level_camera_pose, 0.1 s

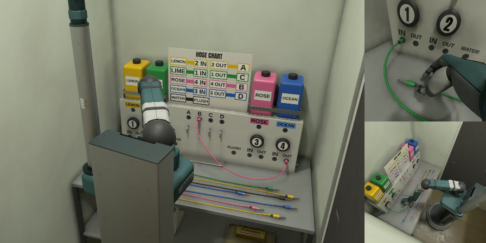R -206 1035 1613, -45 87 21, 40 -2 92, 15, tips 15 26 124, 15 68 125, 6 43 74. Base. Camera 1072, 0 45 89, 100 -1 0
R448759653455587521540498592015t500500500i500500500m500500500 B500500500

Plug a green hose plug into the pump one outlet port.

R445758654448580528546498589014t500501500
